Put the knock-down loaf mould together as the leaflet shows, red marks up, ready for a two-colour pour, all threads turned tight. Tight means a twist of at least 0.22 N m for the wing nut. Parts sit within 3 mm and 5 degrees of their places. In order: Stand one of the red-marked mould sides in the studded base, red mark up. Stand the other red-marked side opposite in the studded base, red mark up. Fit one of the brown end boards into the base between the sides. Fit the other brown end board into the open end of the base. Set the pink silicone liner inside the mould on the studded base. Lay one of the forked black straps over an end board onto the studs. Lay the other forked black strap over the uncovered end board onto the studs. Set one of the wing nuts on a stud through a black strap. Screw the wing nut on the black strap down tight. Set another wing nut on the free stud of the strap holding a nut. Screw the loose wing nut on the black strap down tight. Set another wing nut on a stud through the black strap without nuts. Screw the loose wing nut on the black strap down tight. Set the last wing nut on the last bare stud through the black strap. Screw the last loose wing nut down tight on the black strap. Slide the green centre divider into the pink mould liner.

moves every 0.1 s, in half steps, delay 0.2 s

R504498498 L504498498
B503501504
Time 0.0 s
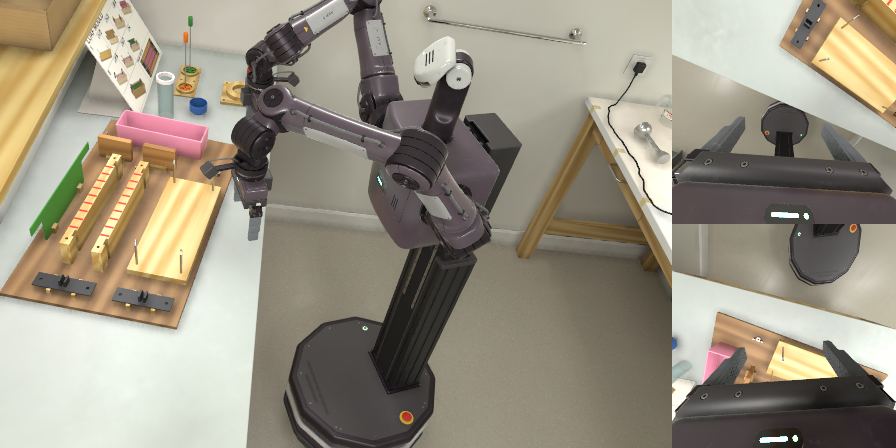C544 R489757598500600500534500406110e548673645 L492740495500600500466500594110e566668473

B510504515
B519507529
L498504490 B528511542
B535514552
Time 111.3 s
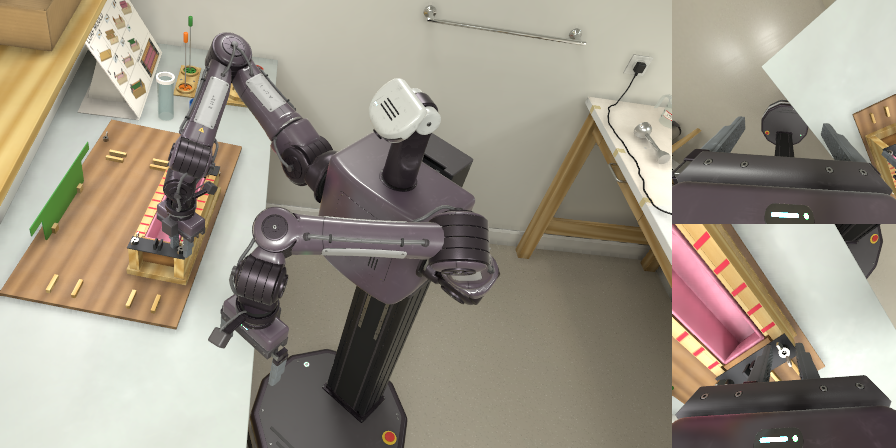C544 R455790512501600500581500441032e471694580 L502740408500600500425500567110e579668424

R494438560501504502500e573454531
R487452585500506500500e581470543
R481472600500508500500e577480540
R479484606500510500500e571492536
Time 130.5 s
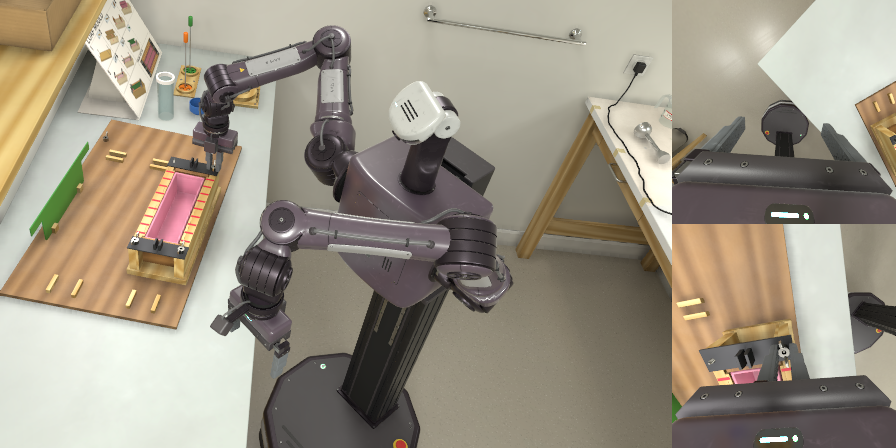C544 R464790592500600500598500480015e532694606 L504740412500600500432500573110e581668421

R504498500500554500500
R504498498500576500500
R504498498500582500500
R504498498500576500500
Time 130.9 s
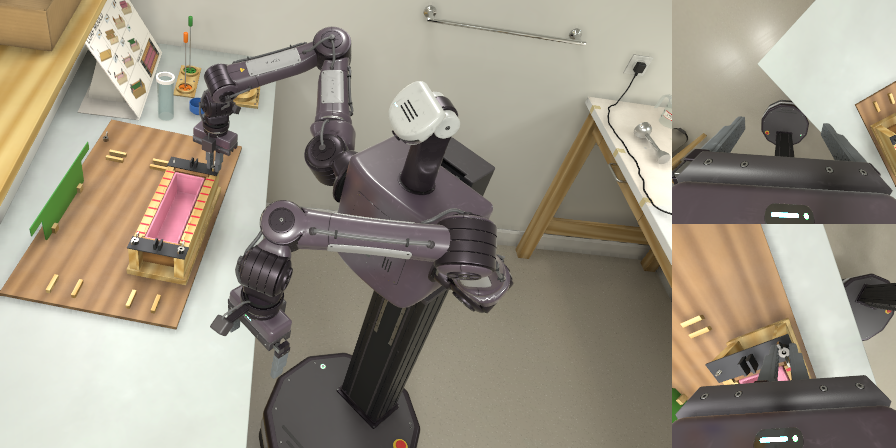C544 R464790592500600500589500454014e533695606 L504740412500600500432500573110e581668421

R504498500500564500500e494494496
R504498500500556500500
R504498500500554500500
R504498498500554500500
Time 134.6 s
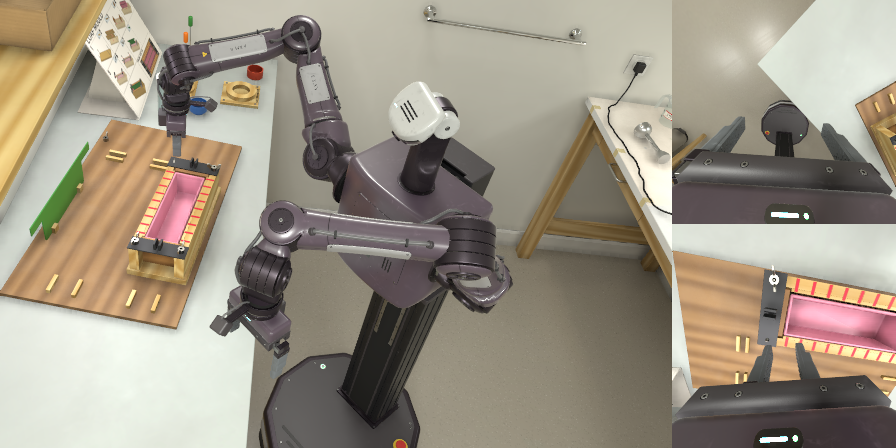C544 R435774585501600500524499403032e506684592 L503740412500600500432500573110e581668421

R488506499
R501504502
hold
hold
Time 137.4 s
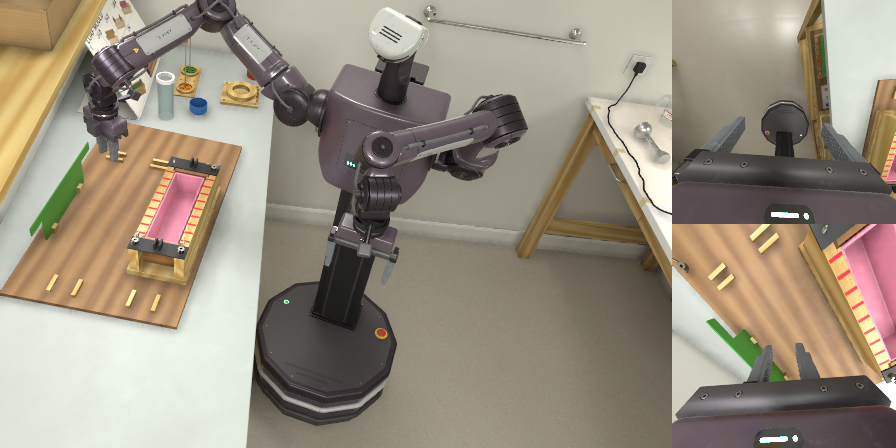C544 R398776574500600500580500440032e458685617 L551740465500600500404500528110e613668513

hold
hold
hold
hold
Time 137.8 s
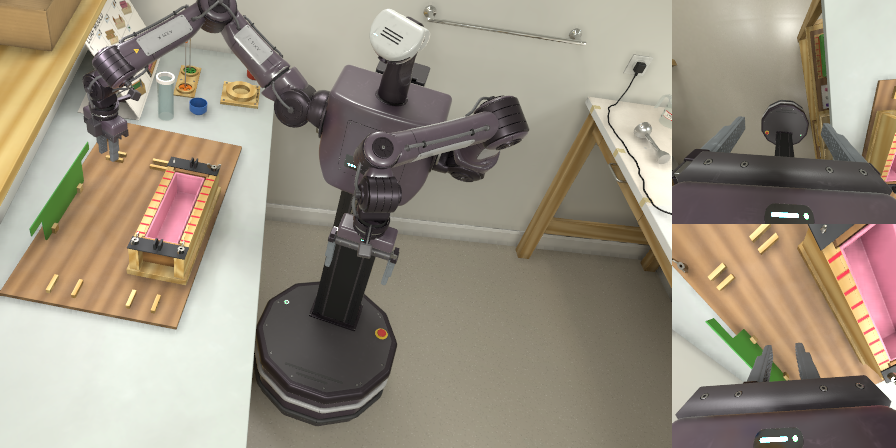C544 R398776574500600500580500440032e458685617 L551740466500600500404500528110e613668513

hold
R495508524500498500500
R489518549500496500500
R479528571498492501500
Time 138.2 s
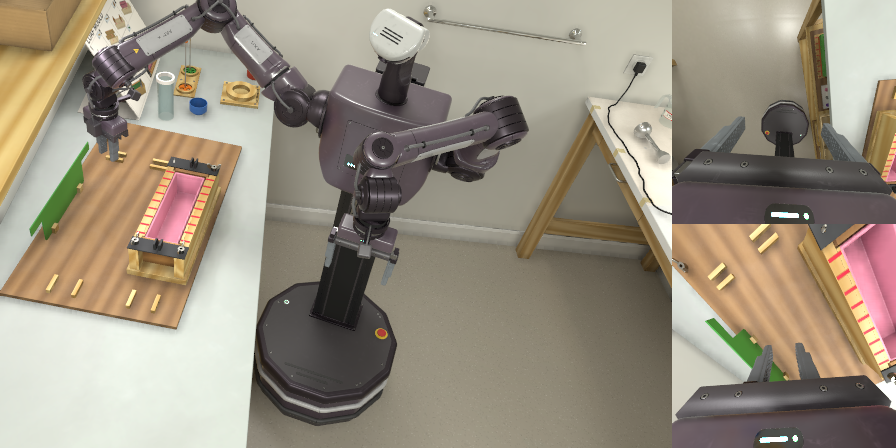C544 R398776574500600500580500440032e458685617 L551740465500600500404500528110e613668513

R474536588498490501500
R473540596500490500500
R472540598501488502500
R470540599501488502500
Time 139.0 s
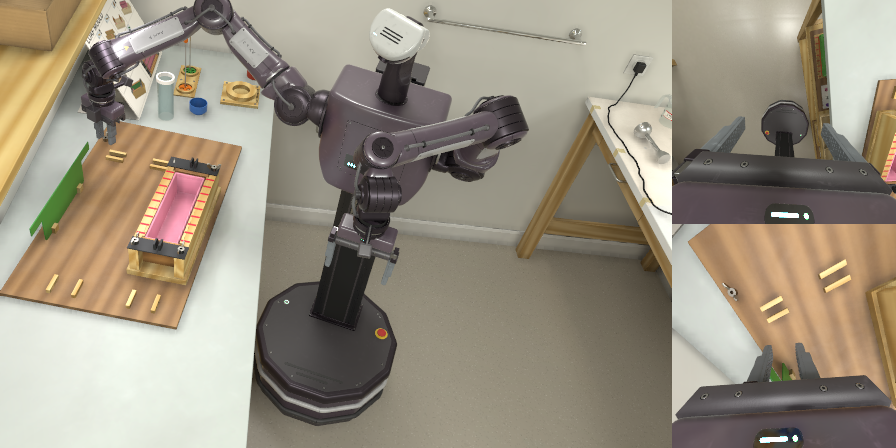C544 R386792610501600500588499452032e457691623 L551740466500600500404500528110e613668513

R474538588501490502500
R480530568501492502500
R488522547501494502500
R495514524
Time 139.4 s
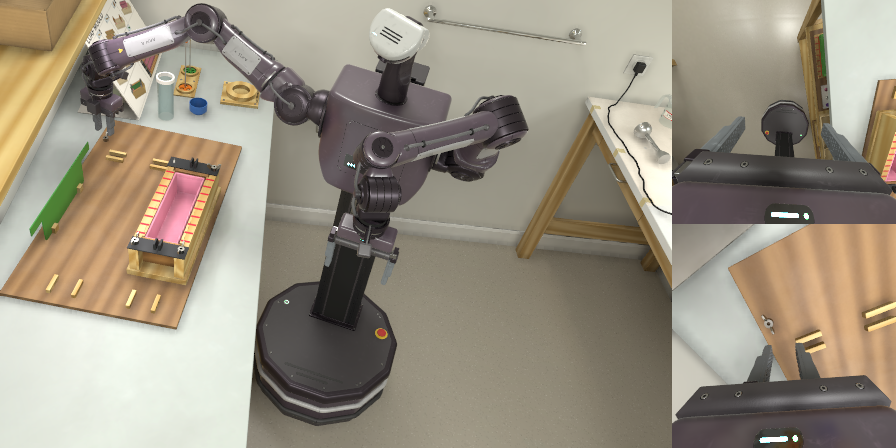C544 R379802632500600500591500459032e452700623 L551740466500600500404500528110e613668513

R501508506
R503502501
hold
hold
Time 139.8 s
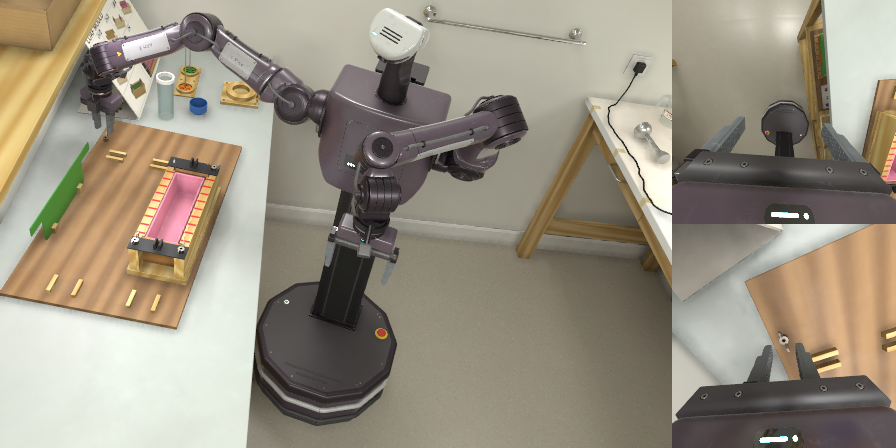C544 R377806638500600500592500462032e451704623 L551740466500600500404500528110e613668513

R503512503500498500500
R503524503500496500500
R503528501
R503528503
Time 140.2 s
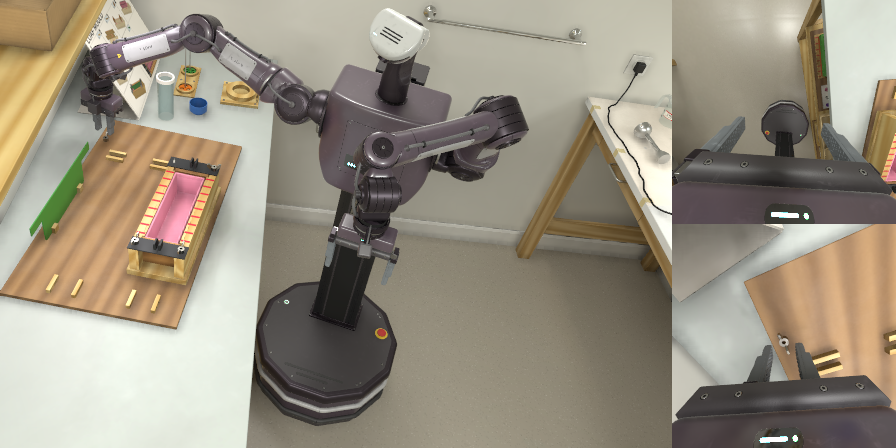C544 R377808638500600500593500462032e450705623 L551740466500600500404500528110e613668513

R503526501
R503518501
R503508501
hold
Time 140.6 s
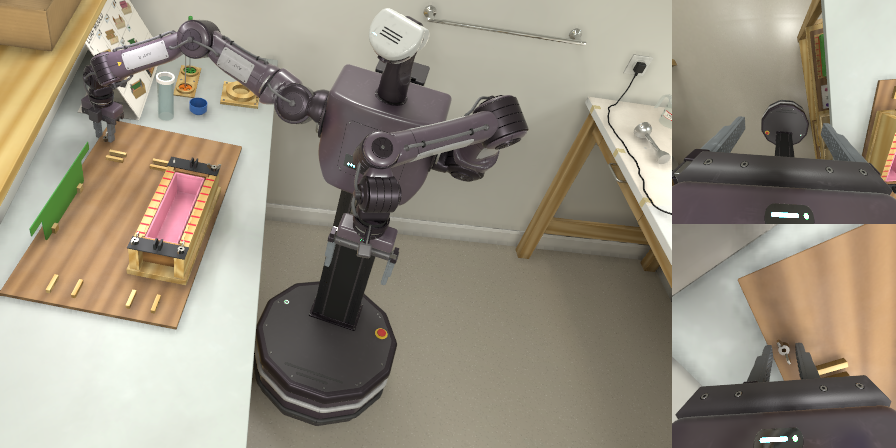C544 R377815638500600500593500463032e449710622 L551740466500600500404500528110e613668513

hold
R503498501498500501468
hold
R503498501500500500500
hold
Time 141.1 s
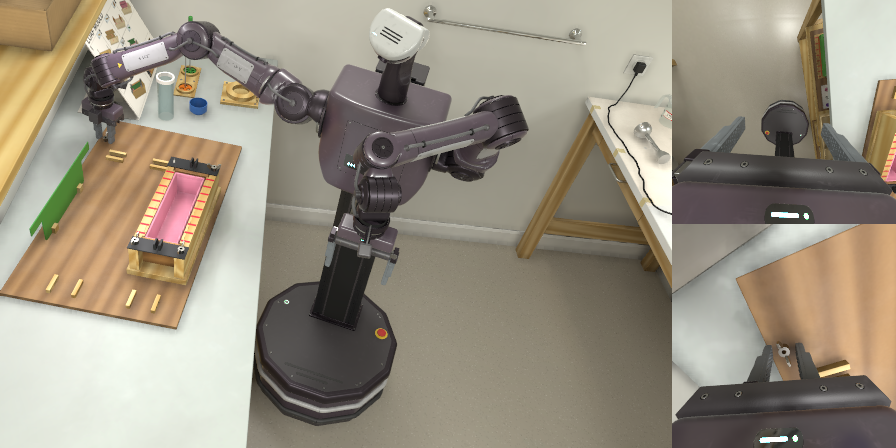C544 R377815638500600500593500463032e449710622 L551740466500600500404500528110e613668513

hold
hold
R504494500500498500500
R511474495500490500500
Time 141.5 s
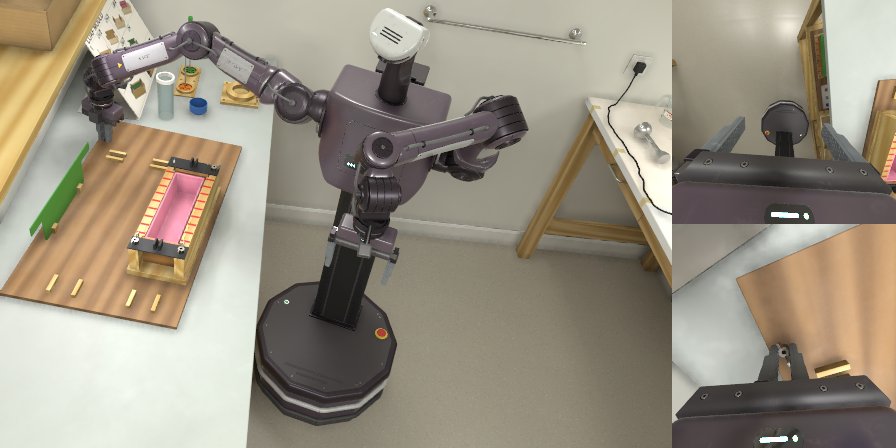C544 R377815638500600500593500463014e449710622 L551740466500600500404500528110e613668513

R521452488500476500500
R547442472500444500500
R570444456500414500500
R583452445500400500500e544406485
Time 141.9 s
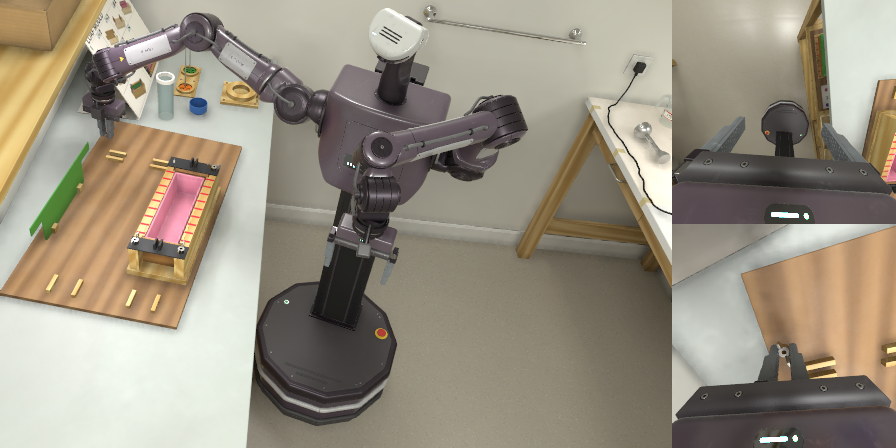C544 R380809636500600500597500478014e451705623 L551740466500600500404500528110e613668513

R584462443499394498500e541416473
R584468443499392498500e540426467
R584470443499394498500e542432462
R584468443499394498500e544436456
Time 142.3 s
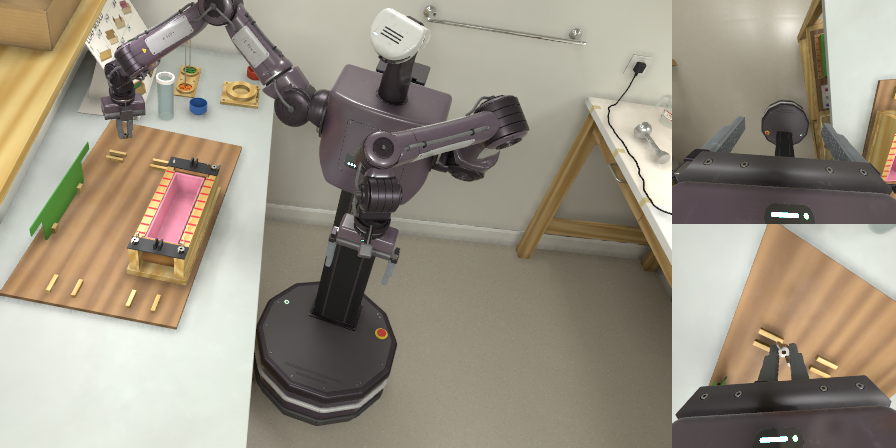C544 R398799624500600501585500553014e461683621 L551740466500600500404500528110e613668513

R581468446499398498500
R563476461497422499500e537466485
R541486475497448499500e532502556
R531490482499460498500e527530600
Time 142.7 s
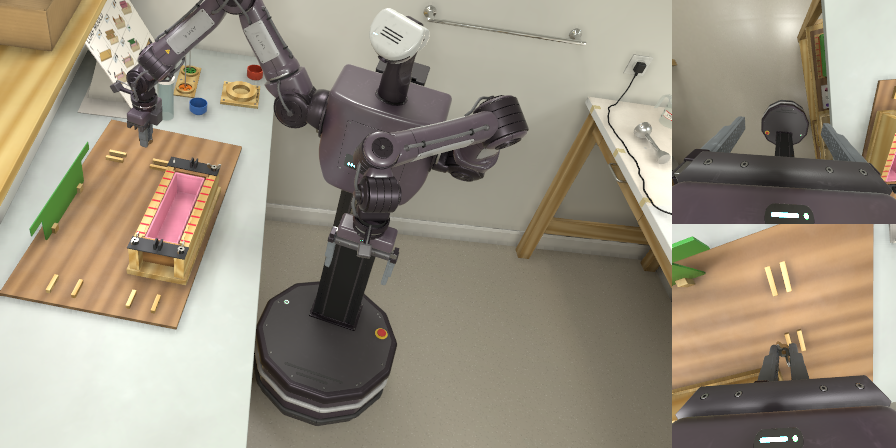C544 R415792611500600501523499597014e472668612 L551740466500600500404500528110e613668513

R530488484500462500500e522538593
R530486484500462500500e517538573
R541484473500452500500e517548571
R560478458502428499500e517564578
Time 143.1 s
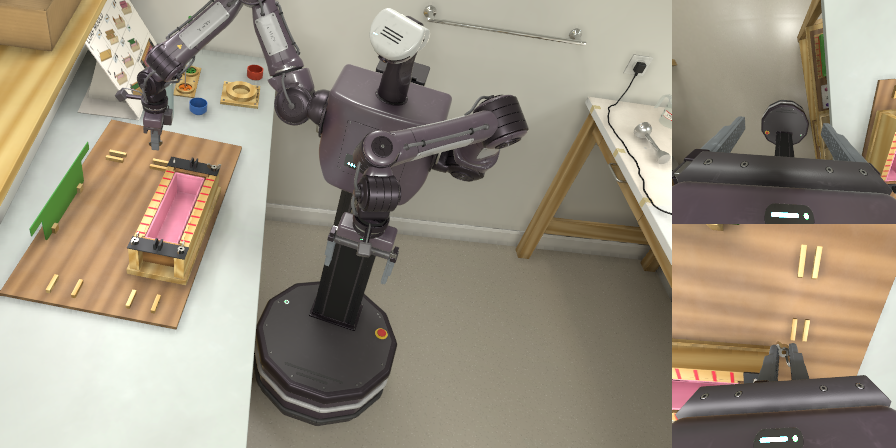C544 R422790607500600500491500600014e479672628 L551740466500600500404500528110e613668513

R567476455502416499500e514564566
R555482467500430500500e506544537
R539492478499454498500e498528521
R517500490499478498500e493516508
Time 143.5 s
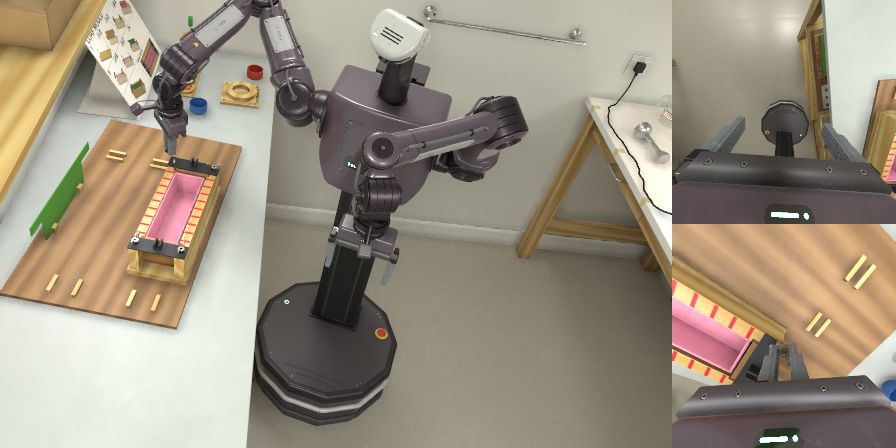C544 R434785598500600500441500581014e484684644 L551740466500600500404500528110e613668513

R505506498
hold
hold
hold
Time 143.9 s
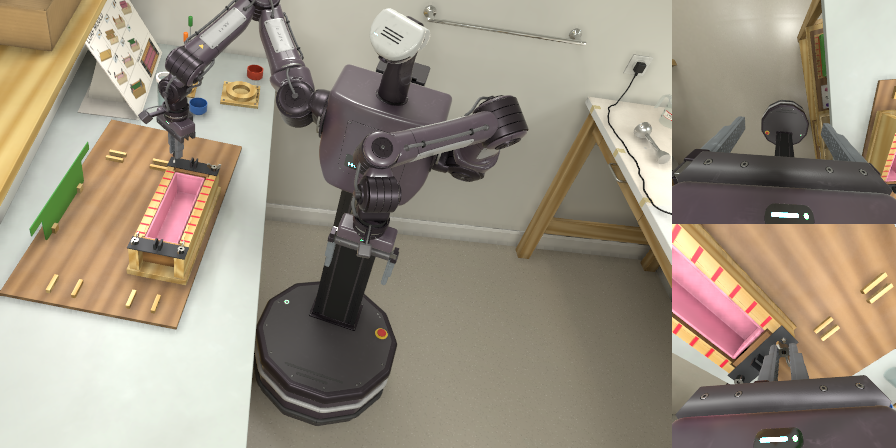C544 R437786596500600500429500571014e484688647 L551740466500600500404500528110e613668513

hold
hold
R500502500
R499506498
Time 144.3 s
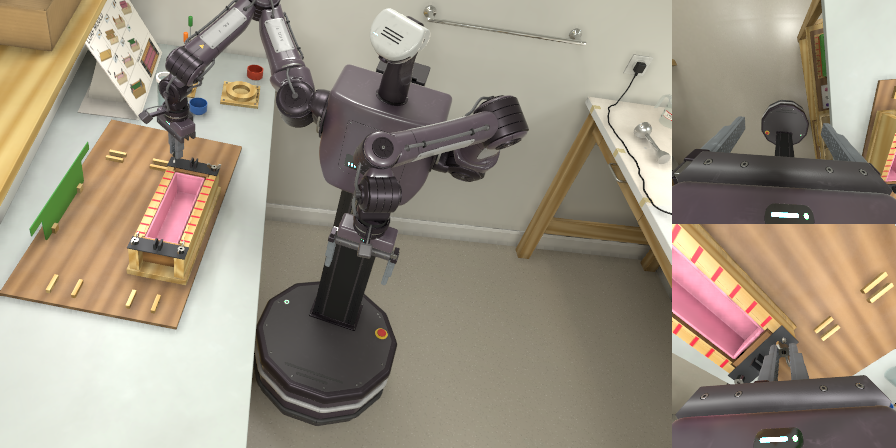C544 R438786596500600500430500571014e484688647 L551740466500600500404500528110e613668513

R499508498
R499508498
R499508498
R500508500
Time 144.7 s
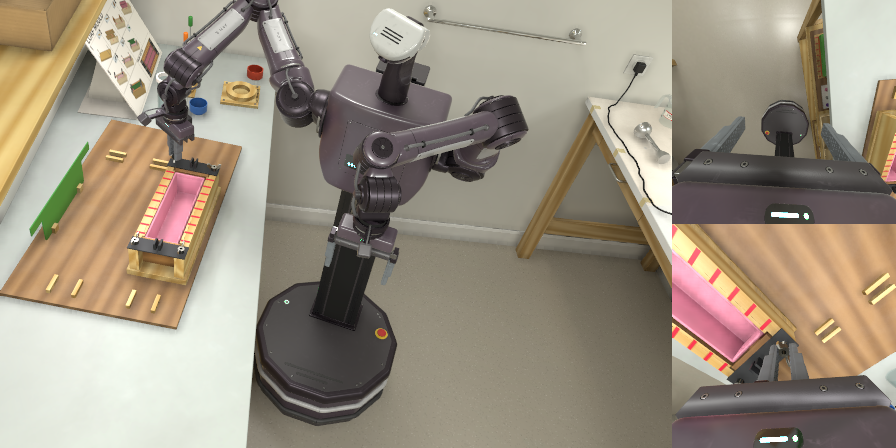C544 R437787595500600500430500571014e483688647 L551740466500600500404500528110e613668513

R503510501
R503510503
hold
R503498501
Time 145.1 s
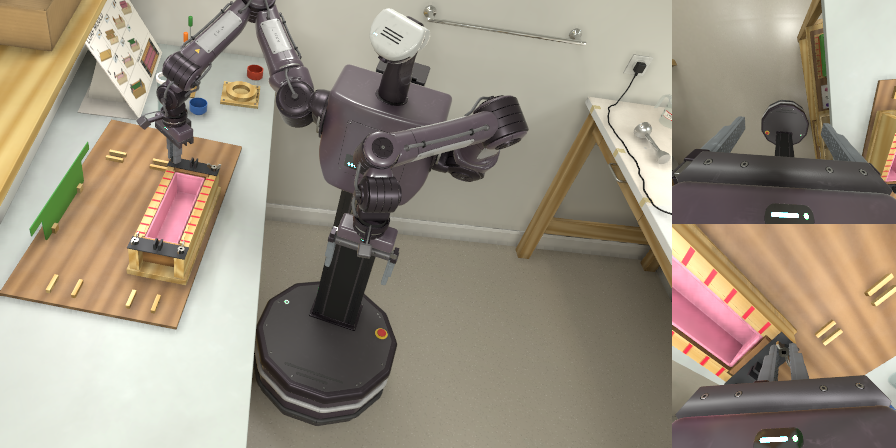C544 R436790595500600500430500571014e481689646 L551740466500600500404500528110e613668513

hold
hold
hold
hold
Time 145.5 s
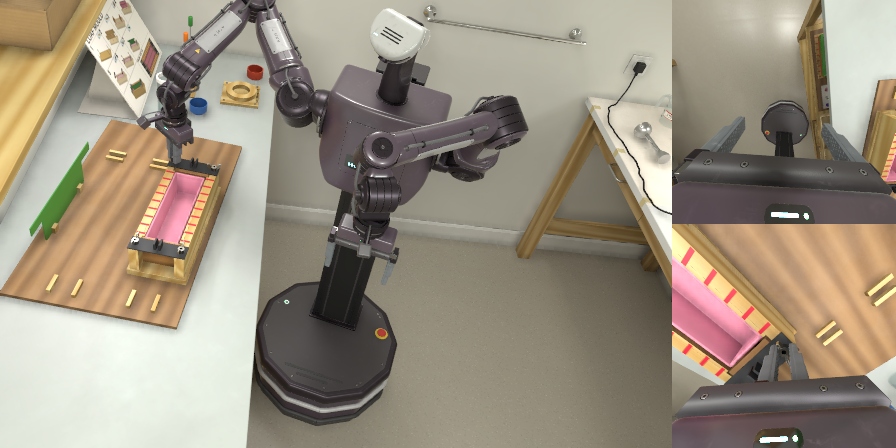C544 R436790595500600500430500571014e481689646 L551740466500600500404500528110e613668513

hold
R503498501501544502500
R503500501501586502500
R503500501500600500500
R503500503500600500500
R502500504500600500500e494524511
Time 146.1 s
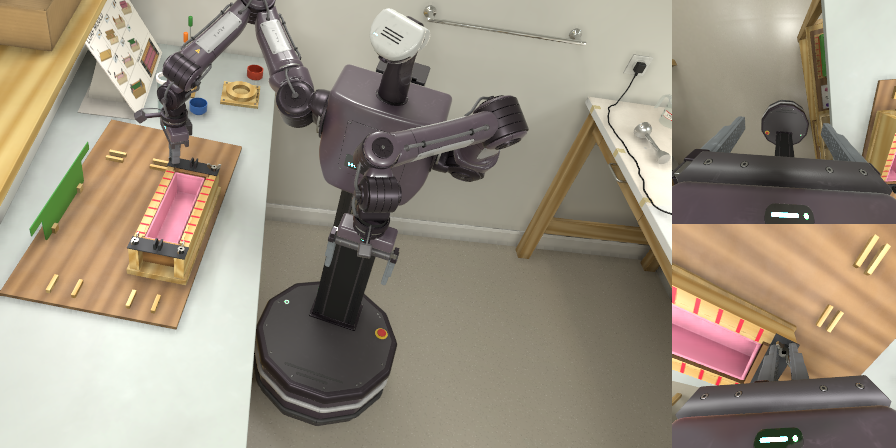C544 R436790595500600500465500594014e481690647 L551740466500600500404500528110e613668513

R502500504500602500500
R502500504500602500500
R502500504500602500500
R502500504500602500500
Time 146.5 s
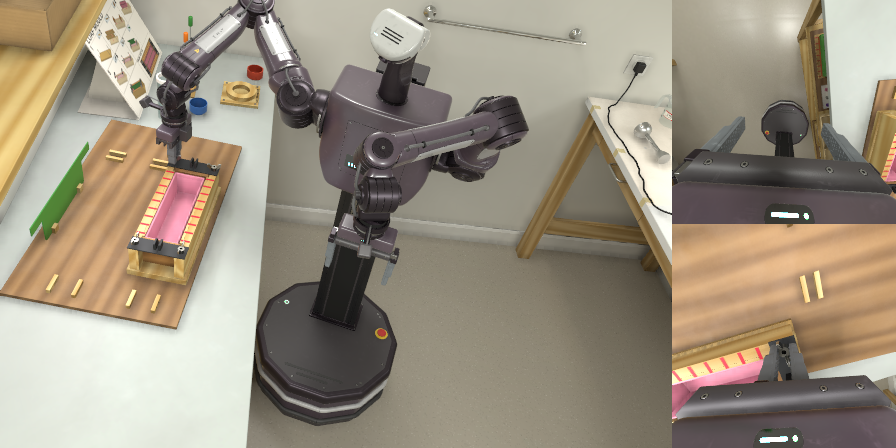C544 R436790595500600500541500591014e480695649 L551740466500600500404500528110e613668513

R502500504500596500500e496496495
R503500503500558500500
R503500503503520501500
hold
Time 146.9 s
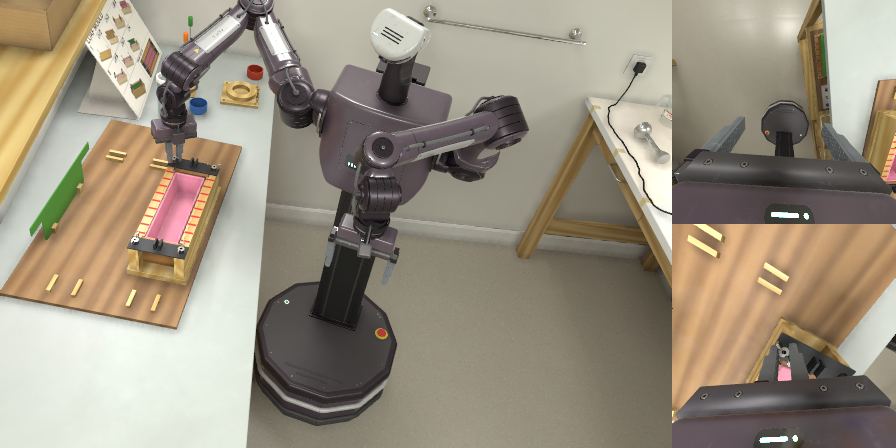C544 R436790595500600500591500542014e480696650 L551740466500600500404500528110e613668513

R504500505500500500500
hold
hold
R503498503500500500500
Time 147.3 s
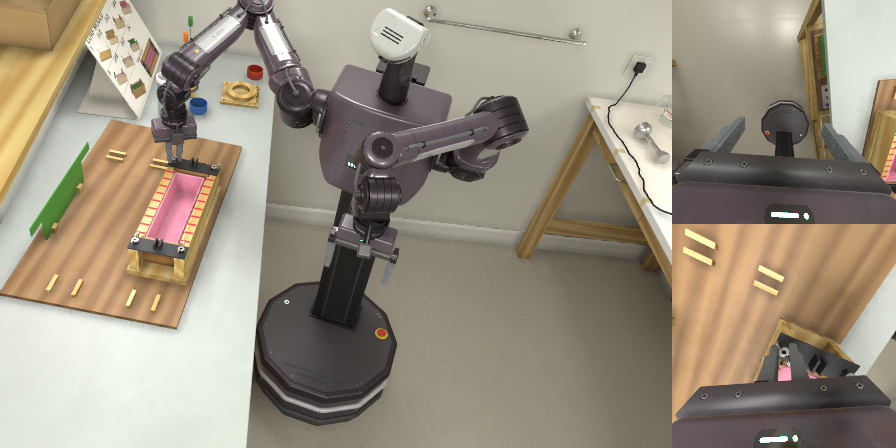C544 R436790595500600500592500538014e480696650 L551740466500600500404500528110e613668513

hold
hold
hold
R503498501
hold
hold
hold
R503498501500500500531
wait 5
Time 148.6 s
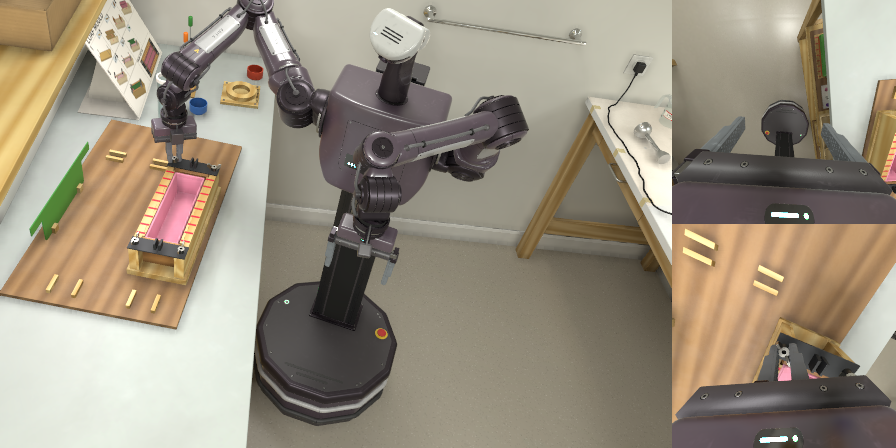C544 R436790595500600500593500538014e480696650 L551740466500600500404500528110e613668513

hold
hold
hold
R498492496
R494484487500498500500
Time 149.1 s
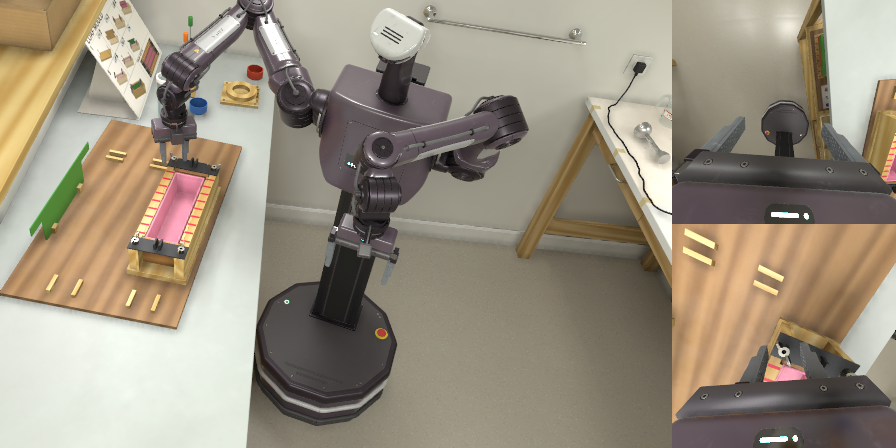C544 R436790595500600500593500538045e480696650 L551740466500600500404500528110e613668513

R490484472
R486492460
R482498464e466486467
R471498478e473480468
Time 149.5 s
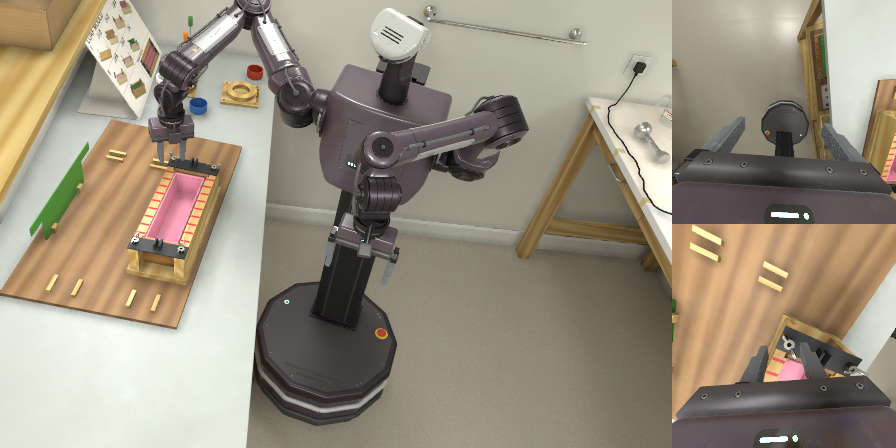C544 R435787591500600500592500539045e477696648 L551740466500600500404500528110e613668513

R468498501
R469498523
R481500541
R493498553
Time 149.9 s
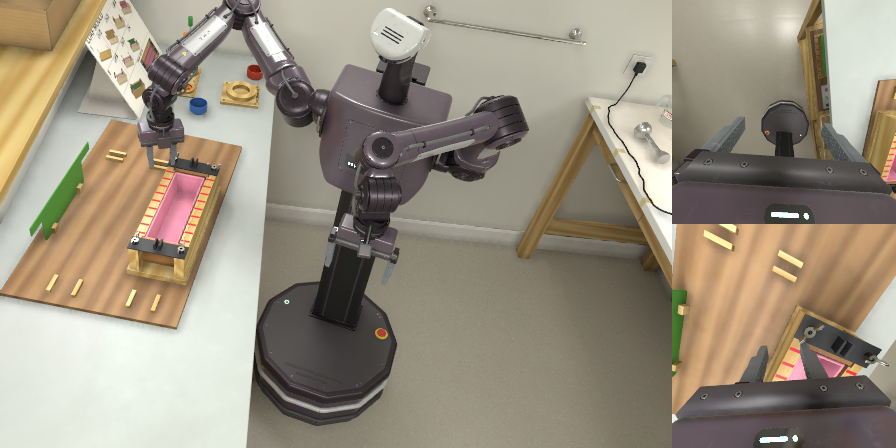C544 R429787586500600500592500539045e471693642 L551740465500600500404500528110e613668513

R508498553
R523498542500500500500
R534498522
R540498502
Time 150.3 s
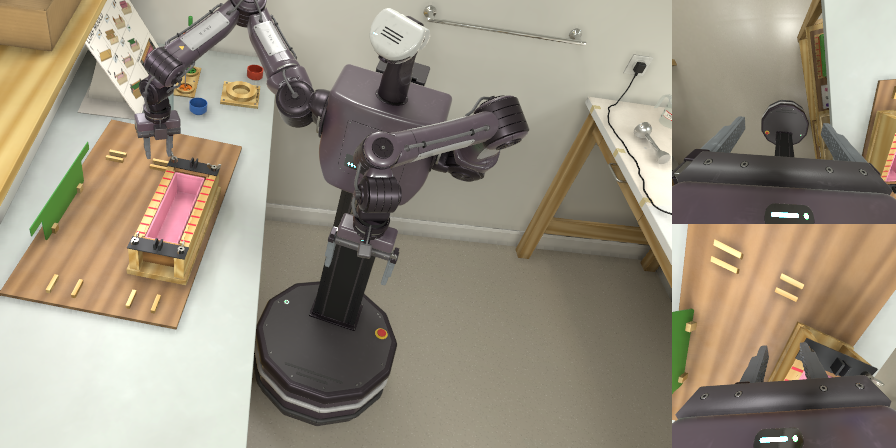C544 R426787596500600500592500538045e477692645 L551740466500600500404500528110e613668513

R535498480
R526500460
R511500451
R496500451
